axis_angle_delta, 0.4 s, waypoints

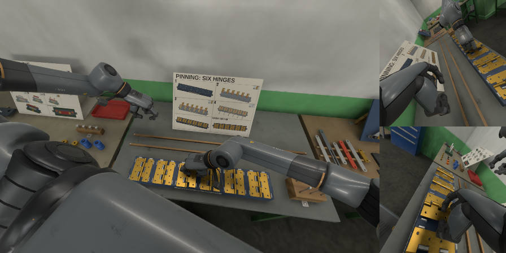R 306 106 56, -8 -4 -100, -8 100 -3, 9, tips 17 28 107, 25 63 109, 6 44 68, -13 41 60. L 400 380 180, -7 -1 -100, -47 88 2, 15, tips 17 -24 108, 26 -68 109, 6 -44 75, -13 -40 67. Base. Head 26 54. Camera 116 32 675, 53 26 -81, 44 -90 0

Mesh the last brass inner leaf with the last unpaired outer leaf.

right position: 0.0 0.0 -0.5; gripper: 0.5; thumb: 0.2 0.2 -0.1; index: 0.0 -0.3 -0.1; middle: 0.0 0.0 0.0; ring: 0.0 0.0 0.0
left position: 0.0 0.0 0.0; gripper: 1.6; thumb: 0.0 0.1 0.1; index: 0.0 0.0 0.0; middle: 0.0 0.0 0.0; ring: 0.0 0.0 0.0
base: 0.0 0.0 0.1
